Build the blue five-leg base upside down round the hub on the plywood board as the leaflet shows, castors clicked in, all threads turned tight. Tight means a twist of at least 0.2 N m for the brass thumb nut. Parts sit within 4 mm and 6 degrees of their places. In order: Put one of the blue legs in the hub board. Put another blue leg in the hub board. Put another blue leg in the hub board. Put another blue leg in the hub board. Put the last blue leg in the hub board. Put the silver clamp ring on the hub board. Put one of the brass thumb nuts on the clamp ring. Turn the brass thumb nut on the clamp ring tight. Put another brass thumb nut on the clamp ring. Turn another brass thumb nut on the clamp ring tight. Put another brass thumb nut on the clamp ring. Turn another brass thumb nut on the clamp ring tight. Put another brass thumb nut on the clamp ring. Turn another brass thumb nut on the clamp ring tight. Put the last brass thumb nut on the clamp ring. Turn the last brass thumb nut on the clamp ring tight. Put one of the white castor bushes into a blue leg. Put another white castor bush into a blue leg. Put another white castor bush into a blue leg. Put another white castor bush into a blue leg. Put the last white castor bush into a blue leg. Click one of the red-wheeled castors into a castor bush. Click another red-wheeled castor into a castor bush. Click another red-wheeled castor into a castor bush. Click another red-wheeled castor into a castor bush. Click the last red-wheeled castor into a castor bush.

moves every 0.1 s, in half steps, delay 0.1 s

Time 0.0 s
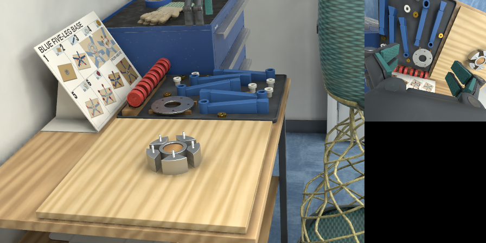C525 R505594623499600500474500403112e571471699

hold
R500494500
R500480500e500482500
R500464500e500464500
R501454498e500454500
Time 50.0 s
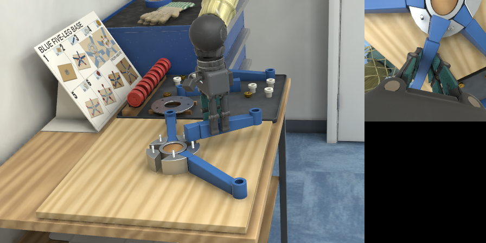C525 R507641548500600500464500593025e565521633

R500510500
R501510498
R501510498
R500508500
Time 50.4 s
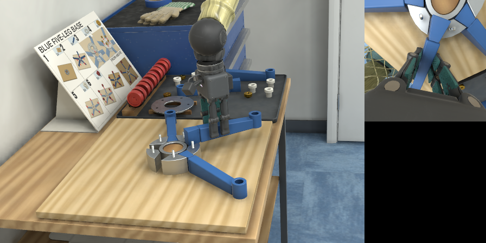C525 R507643548500600500464500593025e564522632

R500510500
R500510500
R500510500
R500510500
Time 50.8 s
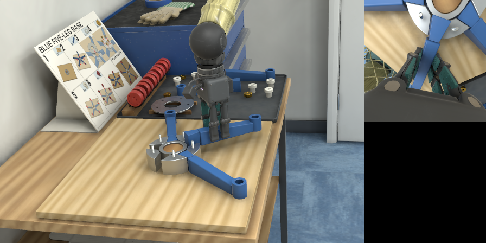C525 R507645548500600500464500593025e563523632

R502510501
R500512500
R500512500
R500510500
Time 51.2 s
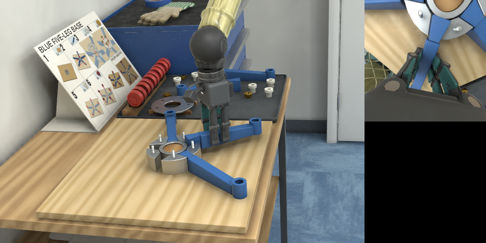C525 R507648548500600500464500593025e562524631

R502508501e496510500
R502510501e496512502
R500510500
R500510500
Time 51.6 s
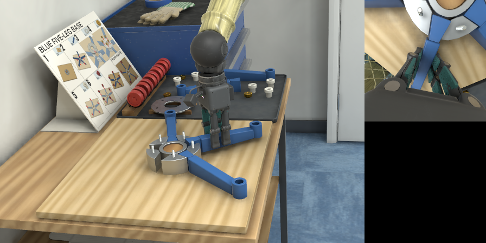C525 R507650548500600500464500593025e561526632

R500508500
hold
hold
hold
R500500500500500500515
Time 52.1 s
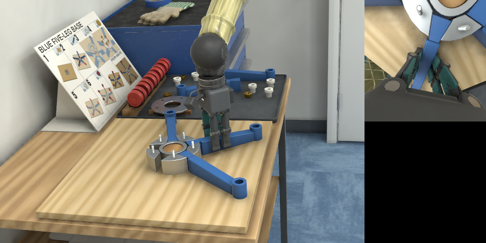C525 R507652548500600500464500593025e560527631

hold
hold
hold
R501488498
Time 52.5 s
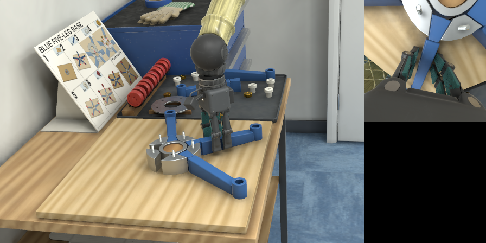C525 R507652548500600500464500593040e560527631

R501468498
R500450504
R501442513e530476519
R505444536500502500500e546482536
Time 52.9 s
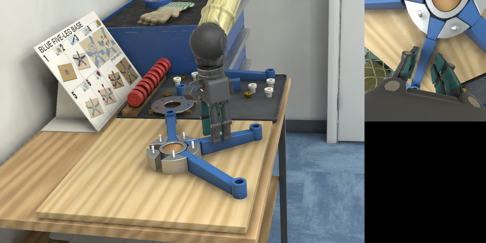C525 R507644549500600500464500593040e563523632

R512454571500504500500e565488555
R516466598500508500500e581496570
R520476614501514498500e590506575
R521484620501518498500e593512573
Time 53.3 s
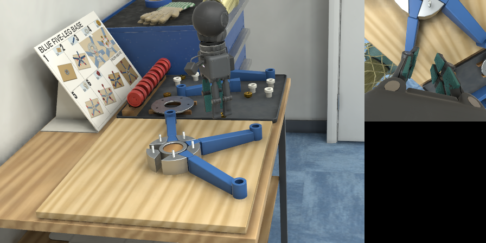C525 R510635565500600500468500595040e577520643

R520488622501518498500e593514566
R520490622501520498500e594520561
R520494622501520498500e593530559
R519498623502520501500
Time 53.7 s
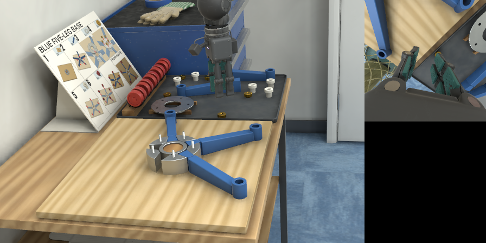C525 R515633592500600499482501598040e598524658

R521500624503522499500
R520502622503522499500e586534540
R519504623503520499500e579544536
R519506623503520499500e577544532
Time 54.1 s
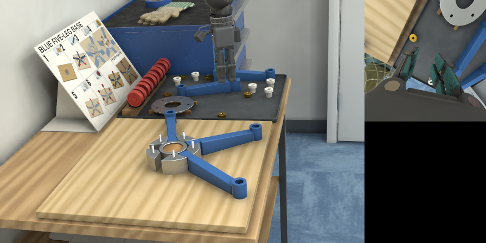C525 R520633618500600499498501600040e618532669

R519508623503520499500e571542526
R519510623503520499500e564544522
R519512623503522499500
R520516622503520499500
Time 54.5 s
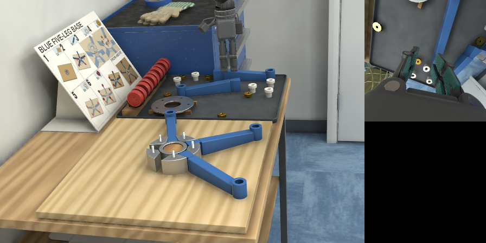C525 R524635645500600499512501599040e634542675

R519522620503518499500
R518526611503514499500
R515530592503508499500
R511532566e510522504
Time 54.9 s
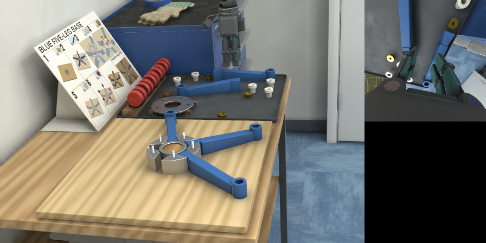C525 R529640670500600499524501597040e644549677

R505530536e503516502
R504520517e502508501
R501506503
hold
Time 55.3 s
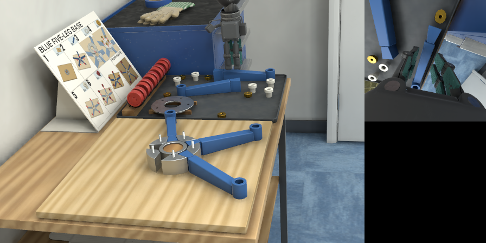C525 R530646678501600500525500597040e645553677

R499496494
hold
hold
hold
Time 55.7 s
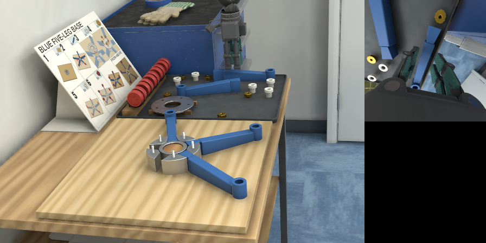C525 R530645678500600500525500597040e645552677

hold
hold
hold
hold
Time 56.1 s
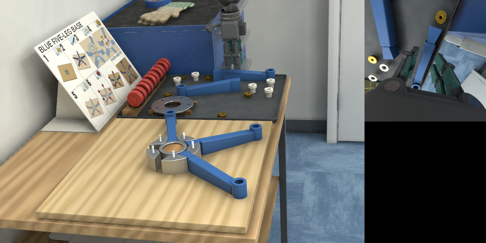C525 R530645677500600500525500597040e645552677

R502502501
hold
R502502501
hold
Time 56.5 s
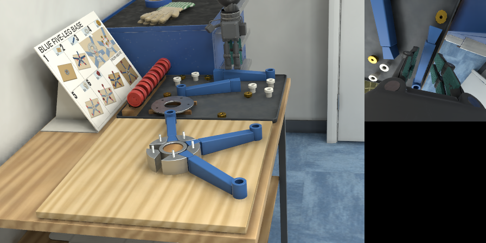C525 R530645677501600500525500597040e645553677

hold
R502508501499500502500
R502518501
R502530501
